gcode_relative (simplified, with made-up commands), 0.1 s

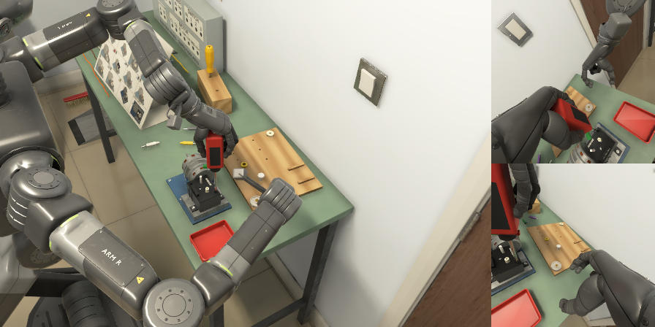R 483 -286 130, -17 29 -94, 86 51 0, 60, tips 15 9 124, 23 84 125, 6 84 125, -10 40 66, -21 40 59. L 420 -152 233, -2 -2 -100, -91 41 1, 36, tips 15 -20 124, 21 -70 125, 4 -71 125, -13 -68 121, -27 -67 109. Base. Camera 84 -839 992, 36 59 -72, 86 -50 3

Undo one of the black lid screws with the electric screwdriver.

T2 G91 G1 X-0.4 Y-0.1 Z1.8 A0.0 B0.0 C0.0 S20.6
